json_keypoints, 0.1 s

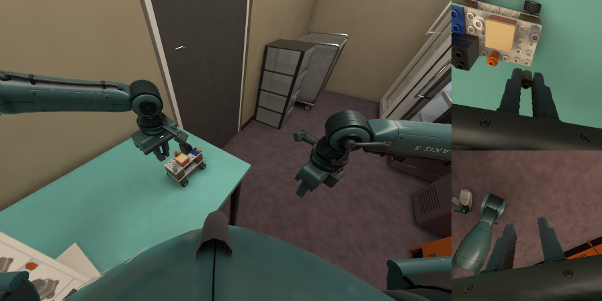R 320 -243 113, 0 -1 -100, 56 -83 1, 30. L 452 182 136, 11 14 -98, -77 64 1, 15. Base. Head -3 46. Camera 110 -5 498, 70 -4 -72, -5 -100 0
{"right": {"points": [320.0, -241.5, 232.8, 305.9, -221.9, 112.6, 333.6, -263.1, 112.9]}, "left": {"points": [439.2, 165.5, 254.1, 439.0, 193.4, 136.2, 465.4, 171.2, 135.9]}, "base": [0.0, 0.0, 0.000], "head": [-0.053, 0.798]}

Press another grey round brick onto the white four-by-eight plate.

{"right": {"points": [319.9, -241.3, 232.8, 305.9, -221.6, 112.7, 333.6, -262.9, 113.0]}, "left": {"points": [437.6, 162.9, 247.1, 443.2, 185.9, 129.1, 458.8, 172.9, 129.0]}, "base": [-0.1, 0.0, 0.000]}
